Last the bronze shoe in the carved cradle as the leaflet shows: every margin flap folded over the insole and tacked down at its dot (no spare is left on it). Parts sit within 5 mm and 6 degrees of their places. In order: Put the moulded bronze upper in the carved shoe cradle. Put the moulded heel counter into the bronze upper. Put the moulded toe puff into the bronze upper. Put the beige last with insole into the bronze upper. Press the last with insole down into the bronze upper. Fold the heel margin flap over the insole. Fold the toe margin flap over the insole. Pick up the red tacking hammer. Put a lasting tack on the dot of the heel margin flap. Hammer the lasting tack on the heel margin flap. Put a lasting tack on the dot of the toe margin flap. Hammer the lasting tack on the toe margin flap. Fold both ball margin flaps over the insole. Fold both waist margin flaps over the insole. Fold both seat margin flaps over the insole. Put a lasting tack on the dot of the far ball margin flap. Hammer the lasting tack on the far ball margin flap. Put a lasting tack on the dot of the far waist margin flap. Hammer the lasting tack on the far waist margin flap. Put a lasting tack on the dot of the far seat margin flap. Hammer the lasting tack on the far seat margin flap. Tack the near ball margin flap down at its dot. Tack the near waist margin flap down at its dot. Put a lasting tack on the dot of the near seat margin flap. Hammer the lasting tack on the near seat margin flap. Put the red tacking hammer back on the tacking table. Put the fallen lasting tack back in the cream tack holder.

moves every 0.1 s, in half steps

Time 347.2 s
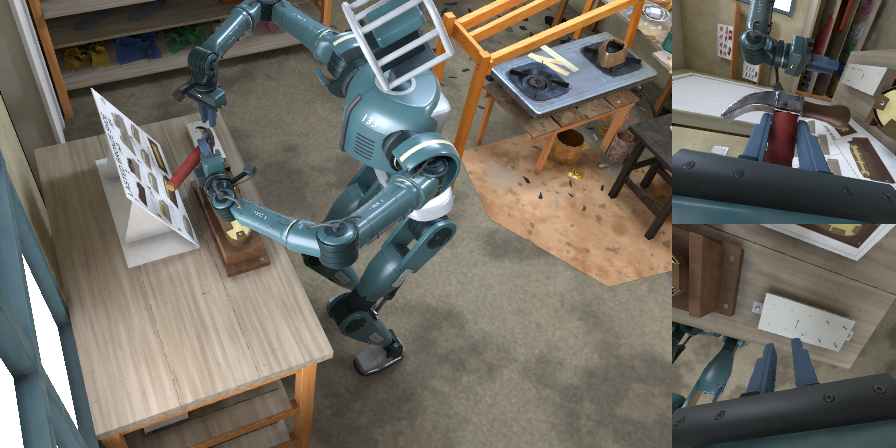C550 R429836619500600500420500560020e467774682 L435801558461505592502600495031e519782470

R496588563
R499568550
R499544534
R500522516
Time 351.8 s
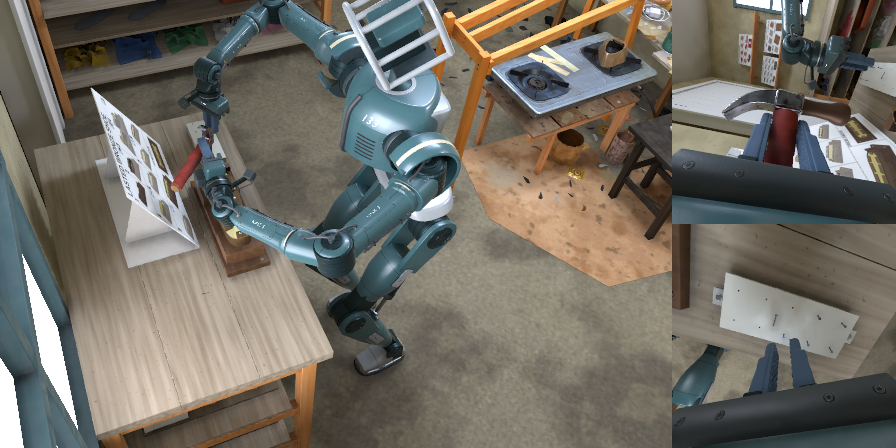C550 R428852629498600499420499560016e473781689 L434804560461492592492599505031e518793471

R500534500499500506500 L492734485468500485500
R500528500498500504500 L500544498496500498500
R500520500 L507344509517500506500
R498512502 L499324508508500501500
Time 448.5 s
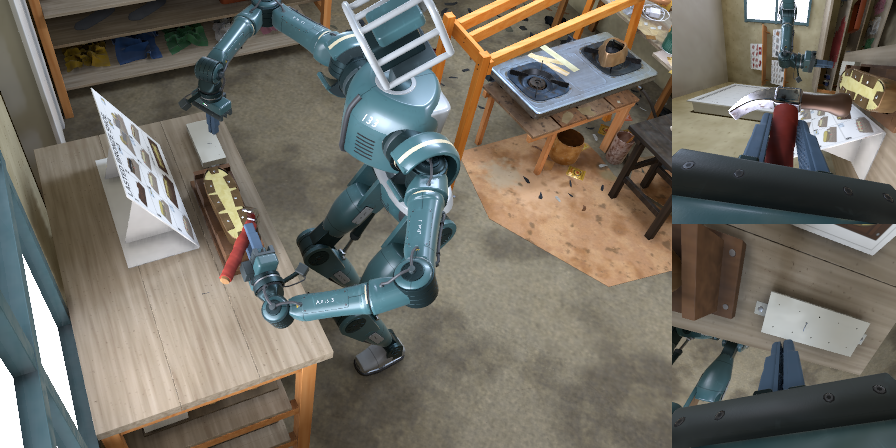C550 R433839613498600499420499560002e466779681 L468804494462487591482598506030e560787450

R538470396e448480423
R538476396500500498500
R538482394500500498500
R540490392500500498500
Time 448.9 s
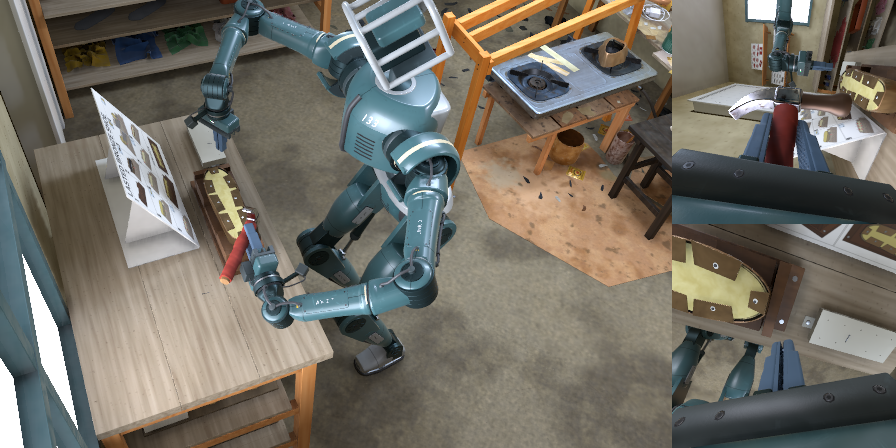C550 R441834589500600501420499560002e455776663 L468804494462487591482598507030e560787450

R540498392
R538500392e476488396
R538500392
R539500390
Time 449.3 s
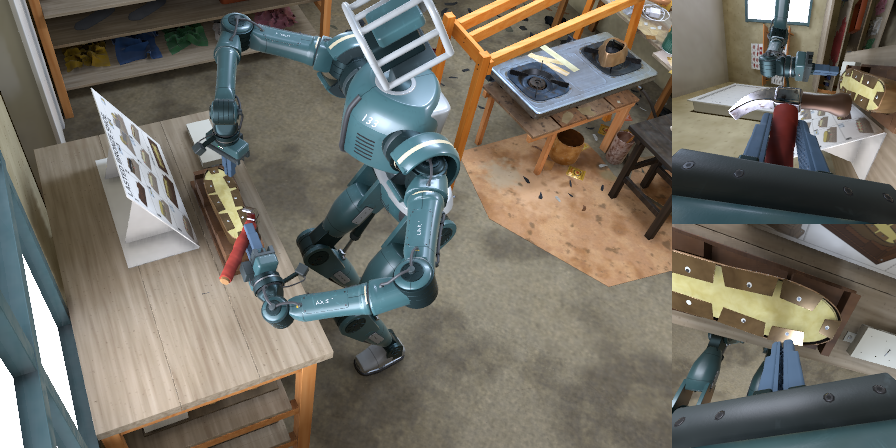C550 R450833565500600501420500560002e449773639 L468804494462487591482598507030e560787450

R540500392
R536502398
R531502408
R524504435
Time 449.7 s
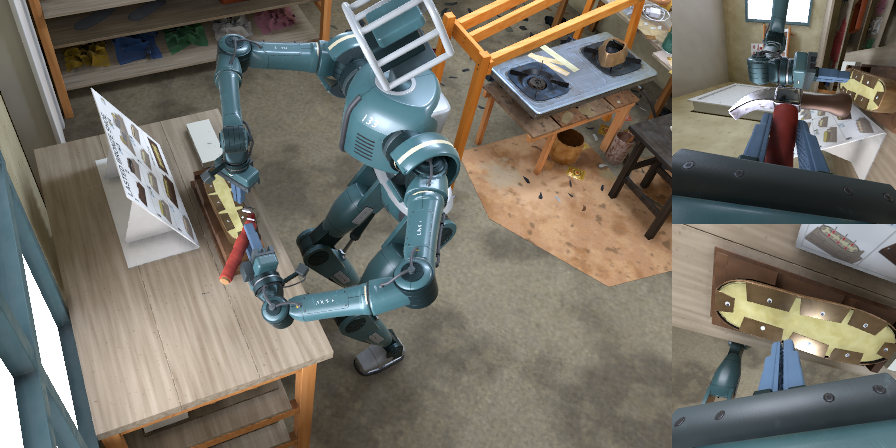C550 R458834542501600501420500560002e450774616 L468804494462487591482598507030e560787450

R514504462
R505504485
hold
R498500500
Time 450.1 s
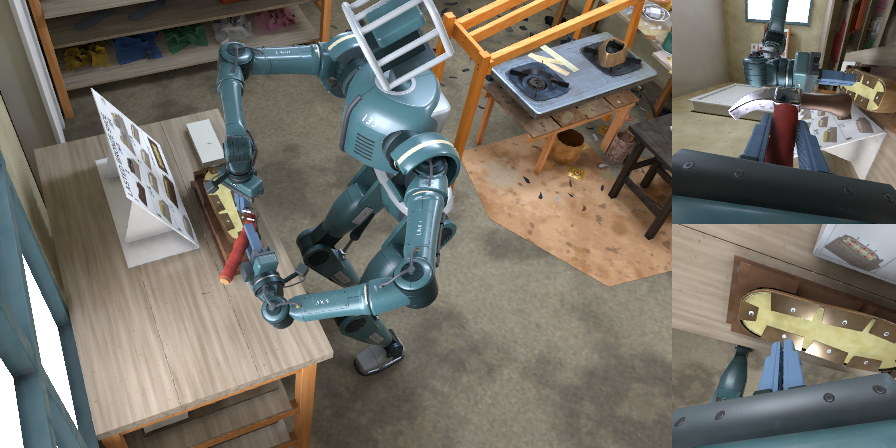C550 R460835537500600500420500560002e451775611 L468804494462487591482598507030e560787450

hold
R500500500
R500508502500500502500
R500516502498500504500
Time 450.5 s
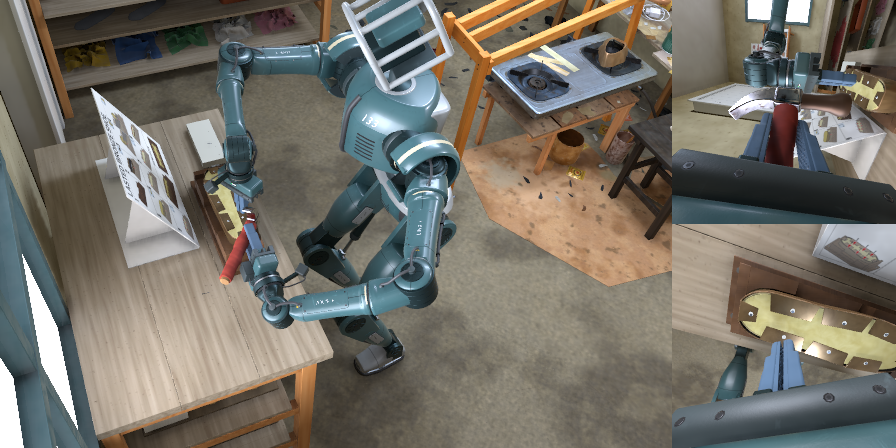C550 R460835537500600500420500560002e451775611 L468804494462487591482598507030e560787450

R502518502
R502516502
R500514500
R500510500
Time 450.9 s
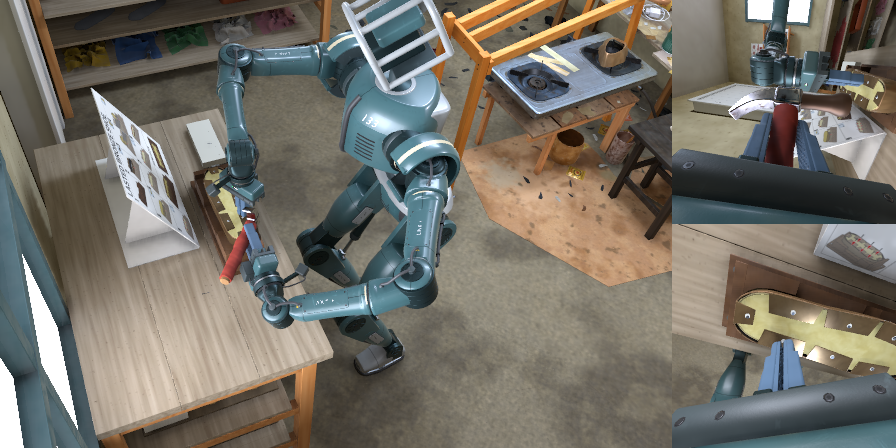C550 R460839537499600499420499560002e451777612 L468804494462487591482598507030e560787450

R500508502
R500508502
R500512502
R500512502
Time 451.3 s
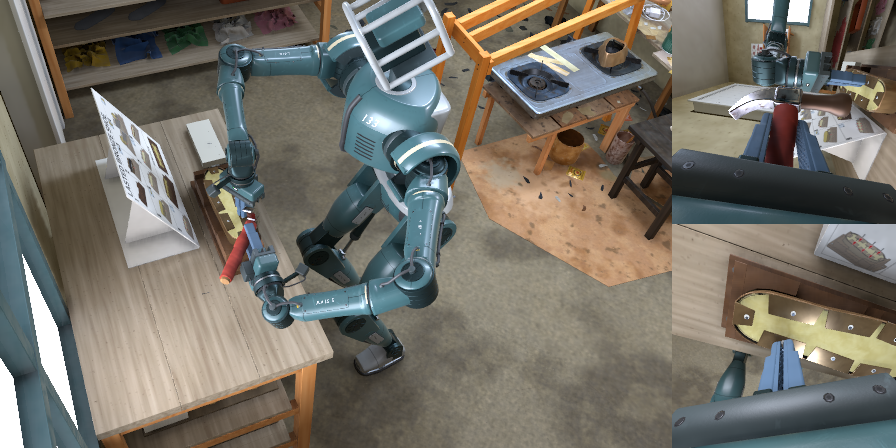C550 R460839537498600499420499560002e451777612 L469804494462487591482598507030e560787450

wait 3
R500510502
R500508502
hold
hold
R500508502500500500516
hold
hold
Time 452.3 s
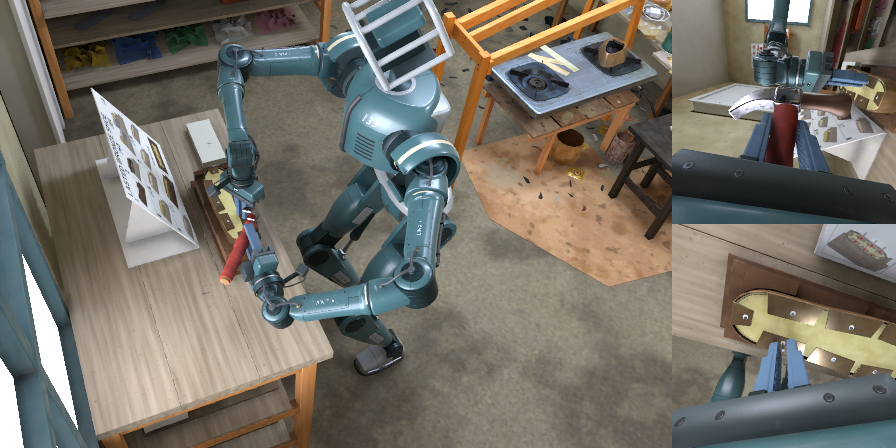C550 R460840538498600499420499560013e451777612 L468804494462487591482598507030e560787450

hold
hold
hold
R500496500
R502490500
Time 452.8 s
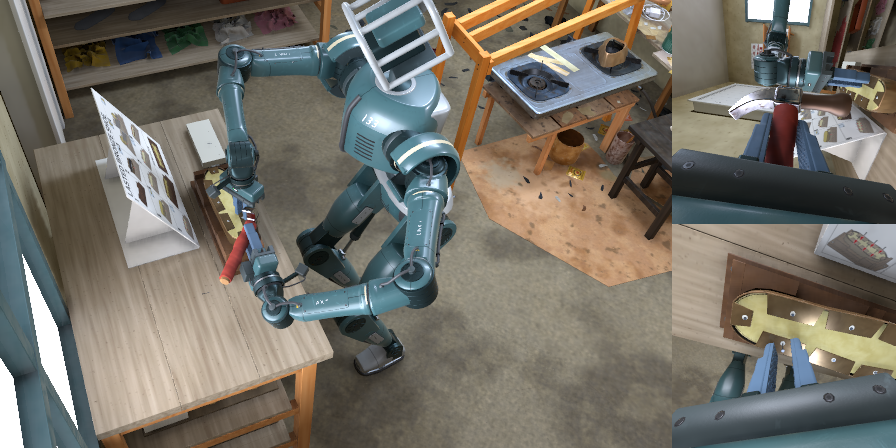C550 R460840538498600499420499560018e451777612 L468804494462487591482598507030e560787450

R500480500500500500503
R500470500500500500530
R500450500500496500500
R500430500500492500500 L498500502
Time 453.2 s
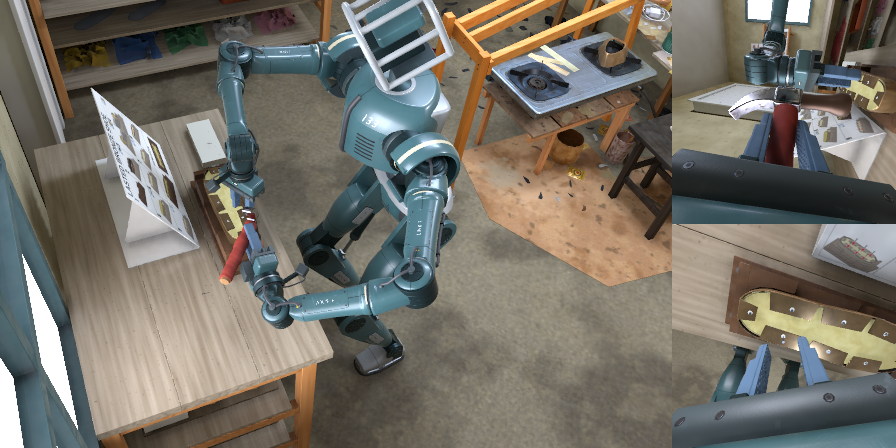C550 R460833538498600499419499559039e451774612 L468804494462487591482598507030e560787450

R500410502500486498500 L496500517
R500398504500480498500 L491500533500500500500
R502394504498478498500 L484500558
R502392504498476498500 L477500577498500500500
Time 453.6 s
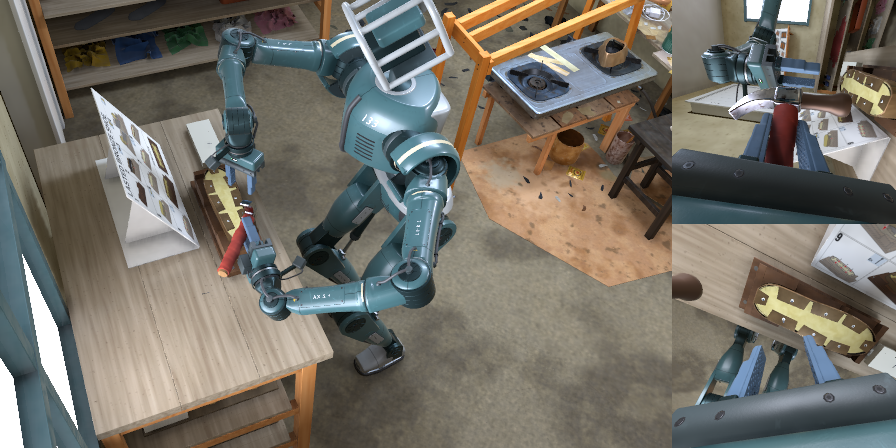C550 R460811538500600498412501547048e453764614 L466804502462487591482598506030e558787450

R500392504500476498500 L474502587
R500396504500478498500 L473502589498500500500
R502418504500482500500 L474502587498500500500e459496510
R500444502500488500500e516462498 L476502583498500500500e457498512
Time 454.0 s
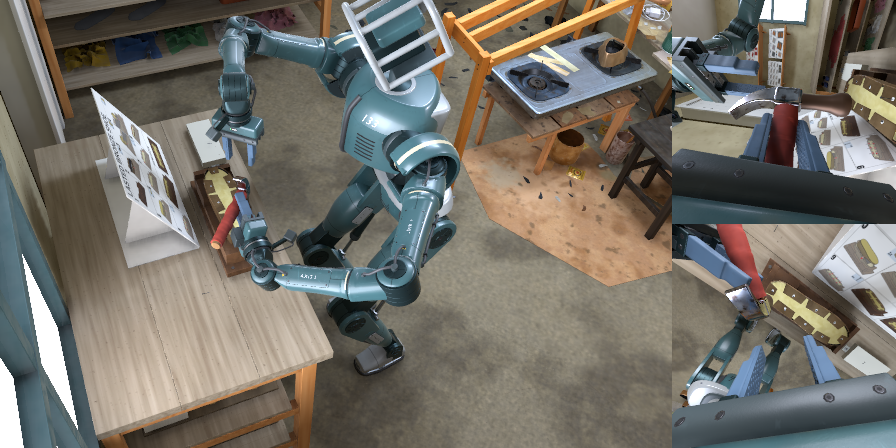C550 R461789539501600497405502532048e456755613 L460805521462489592482598504030e550788452

R500472500e510472501 L480500564498500500500
L488500541
R500502500500500500500 L494502521
hold
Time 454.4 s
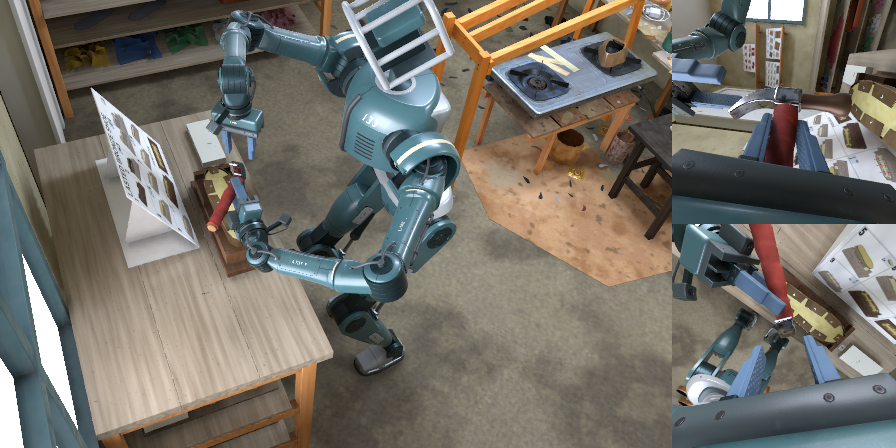C550 R461786539501600497405502530048e458752613 L457805531462490592482598503030e544788454

hold
hold
hold
R500516502
R498536502500498500500
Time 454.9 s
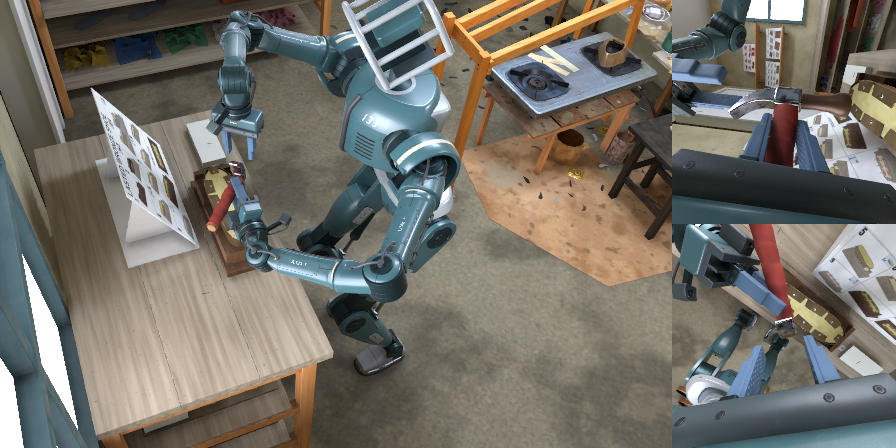C550 R461787539501600497405502530048e457752613 L457805531462490592482598503030e544788454

R496556504
R497568506500498498500
R498566504
R500554502500498500500
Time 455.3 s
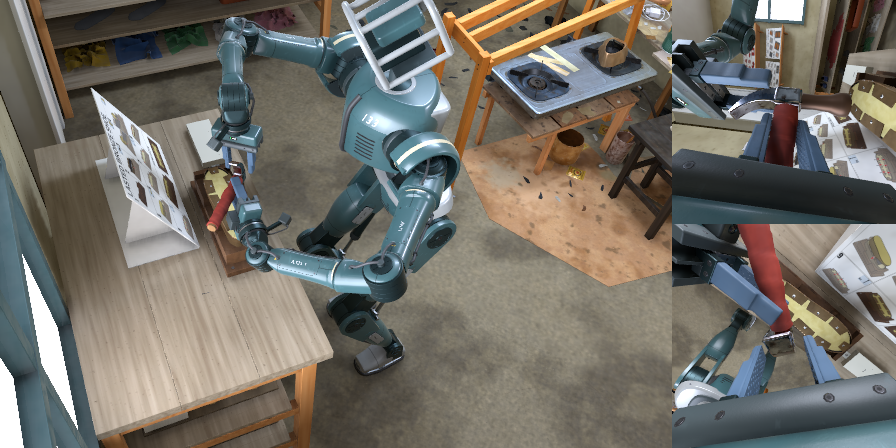C550 R460801540502600497404503528048e454759615 L457805531462490592482598503030e544788454

R500536500
R502522500
R500510500
hold
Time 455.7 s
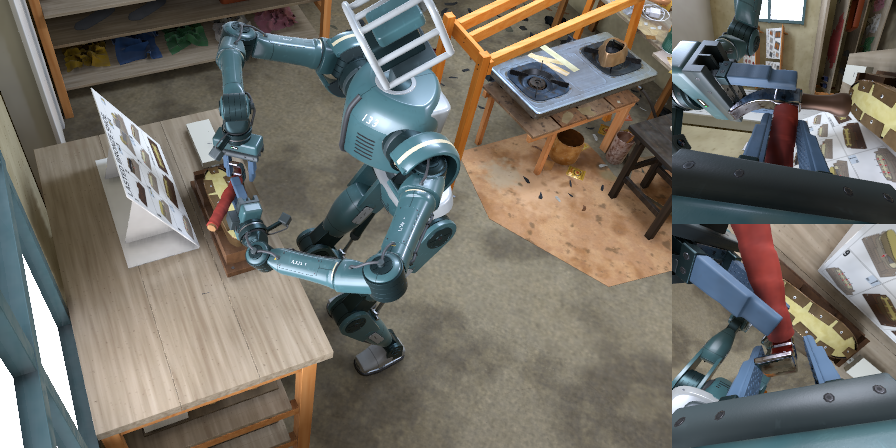C550 R460806540502600497404502528048e453762616 L457805531462490592482598503030e544788454

hold
R502500500500500500460
R502500500500500500460
R500500500500500500460
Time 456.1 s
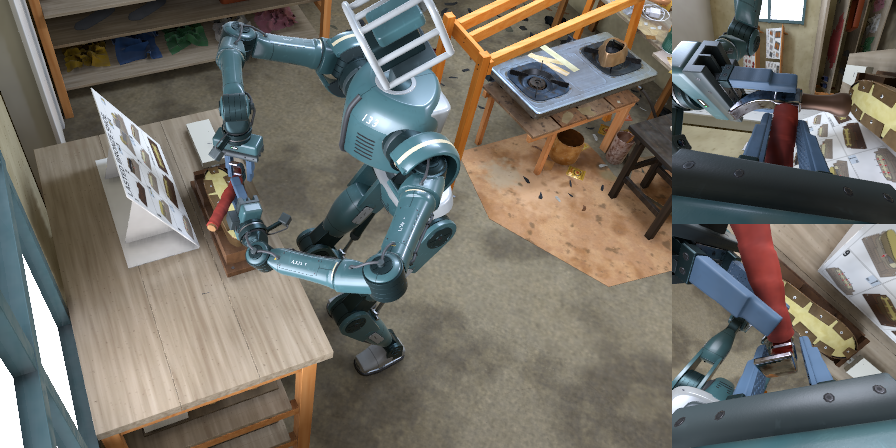C550 R460806540502600497404502528034e453762616 L457805531462490592482598503030e544788454

R500500500500500500461
hold
L500498500
hold
L500498500500500498500
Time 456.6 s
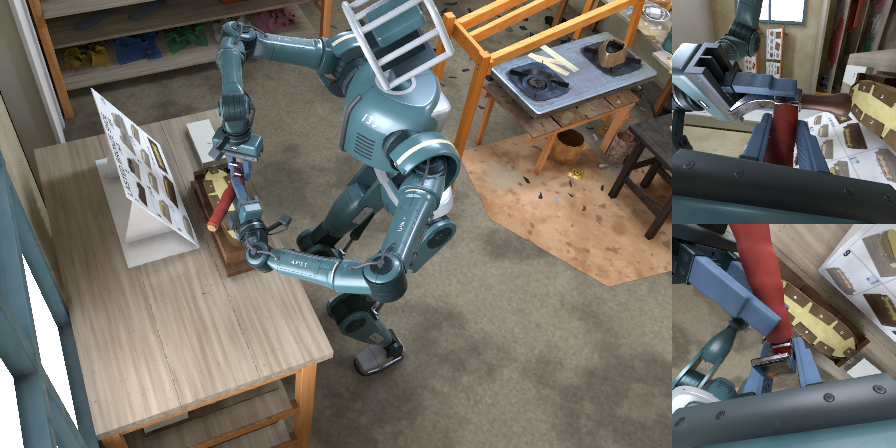C550 R460806540502600497404503528025e453762616 L457805531462490592481598503030e544789454

hold
hold
L500500500500500498512
hold
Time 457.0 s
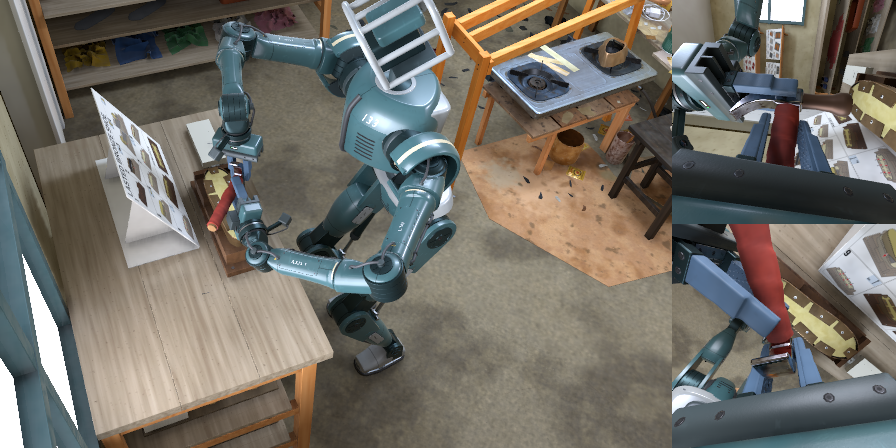C550 R460807540502600497404503528025e453762616 L457805531462490592482598503037e544788454

hold
R500496500
L500500502498498496500
L499500506495494488500
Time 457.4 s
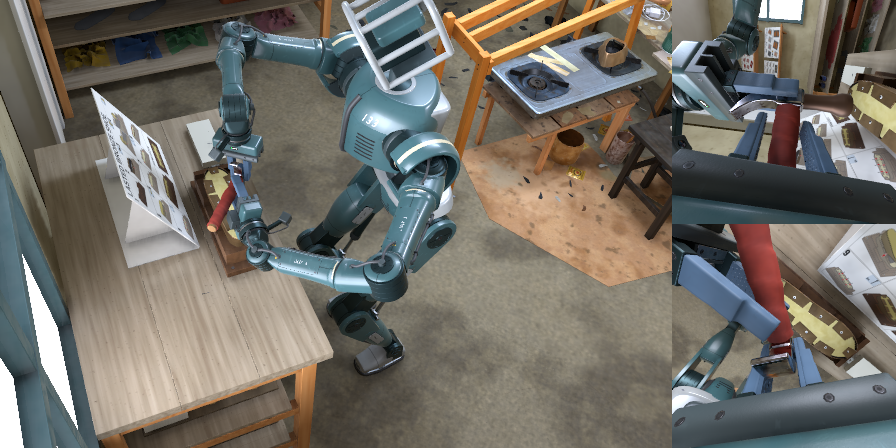C550 R460807540502600498404502528025e453762615 L457805531461492592484599502042e545788454

L499500508494490482500
L501498508494490480500
L501500508494490480500
L501500508494490482500
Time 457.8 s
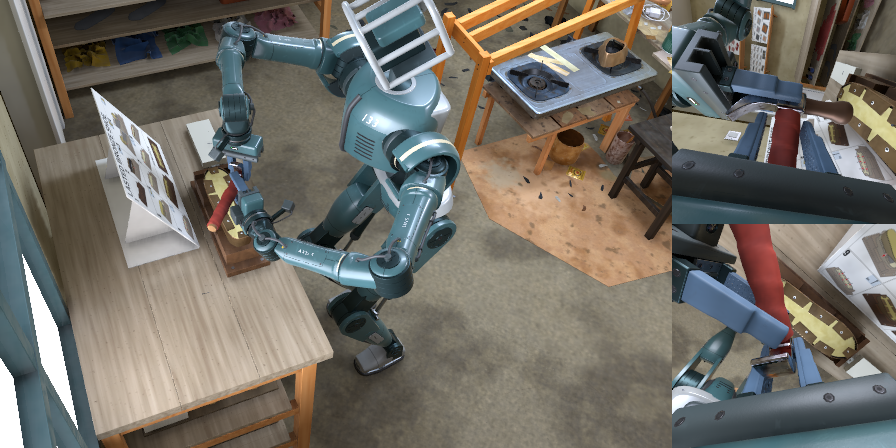C550 R460807540502600498404502528025e453762615 L457805533453503588499600497042e547783453

L501500506495492486500
hold
L500500500500500498500
hold
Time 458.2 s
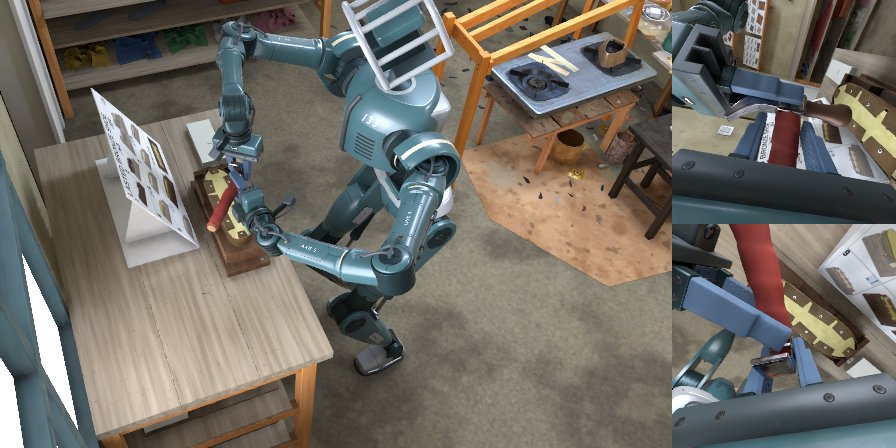C550 R460807540502600498404502528025e453762616 L457805534451506587504600495042e548780453

L500500500500500500460
L500500502500500500460
L500500500500500500460
hold
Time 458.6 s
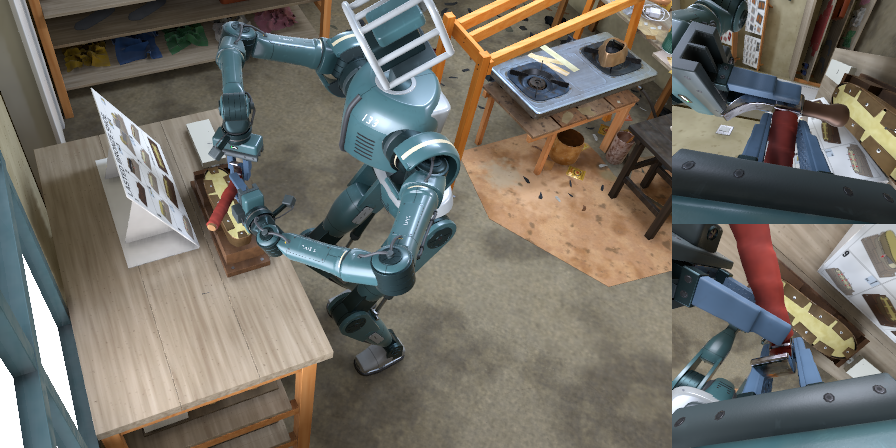C550 R460806540502600497404502528025e453762616 L457805534451506587504600495031e547780453

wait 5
L500496502
L500494502
hold
hold
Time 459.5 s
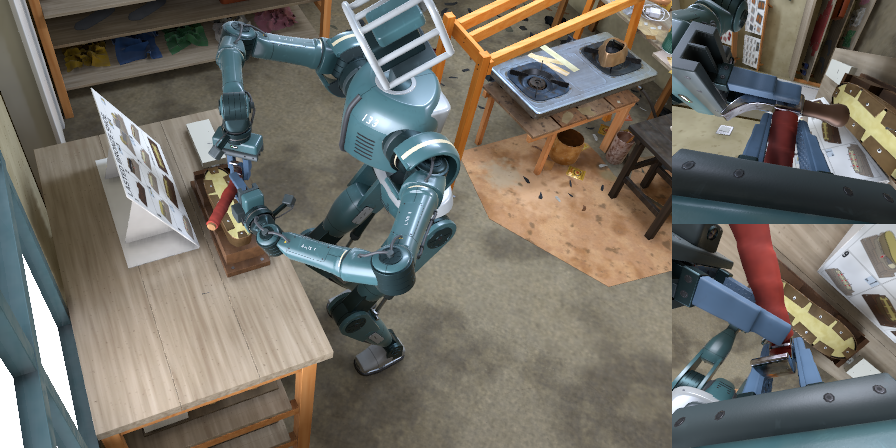C550 R460806540502600497404503528025e453762616 L457805534451507587504600495031e547780453

hold
R500500500500500500500
hold
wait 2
R500502500500500500521
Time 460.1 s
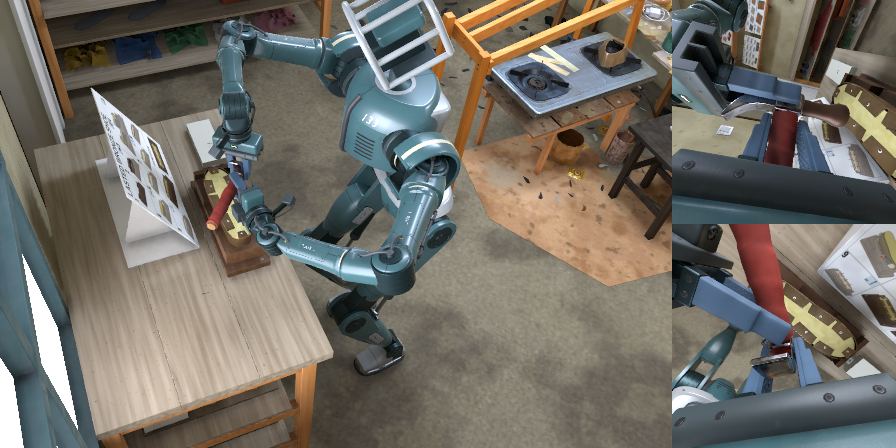C550 R460806540502600497404502528025e453762616 L457805534451507587504600495031e547780453

L502498502
hold
hold
hold
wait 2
